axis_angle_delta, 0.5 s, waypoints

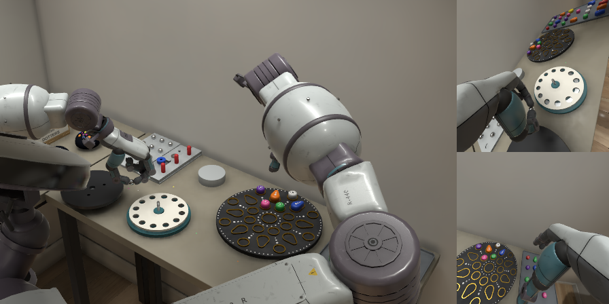R 790 27 280, 0 0 -100, 100 0 0, 119, tips 21 -14 152, 30 130 154, 6 130 155. L 564 421 62, -7 3 -100, -94 33 7, 1, tips 24 -43 133, 27 -73 136, 9 -55 80. Camera 20 -719 962, 51 67 -54, 80 -60 2

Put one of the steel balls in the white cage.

right position: 0.0 0.0 0.0
left position: -2.2 -6.1 -1.4; rotation: -0.32 0.08 0.94 1.6; gripper: 0.1; thumb: 0.0 -0.3 -0.1; index: 0.0 0.3 -0.2; middle: 0.0 0.0 0.0
